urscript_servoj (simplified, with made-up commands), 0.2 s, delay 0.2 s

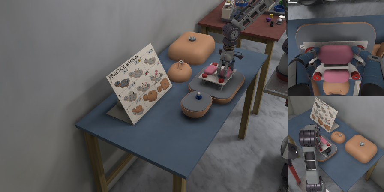R joints -50 16 115 0 50 -39, 614 355 127, 1 0 -100, 2 100 0, 81, tips 19 -49 147, 18 48 147, -18 48 147, -18 -49 147. Torso joints 311. Base. Camera 129 1859 1108, 47 -65 -60, -83 -55 -5
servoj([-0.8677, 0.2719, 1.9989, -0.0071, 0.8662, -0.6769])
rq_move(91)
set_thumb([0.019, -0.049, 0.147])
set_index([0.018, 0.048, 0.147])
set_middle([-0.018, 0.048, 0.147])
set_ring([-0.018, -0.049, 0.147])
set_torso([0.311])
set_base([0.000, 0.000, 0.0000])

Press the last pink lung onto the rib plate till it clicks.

servoj([-0.8724, 0.2824, 2.0056, -0.0177, 0.8491, -0.6650])
rq_move(121)
set_thumb([0.019, -0.047, 0.147])
set_index([0.018, 0.044, 0.147])
set_middle([-0.018, 0.044, 0.147])
set_ring([-0.018, -0.044, 0.147])
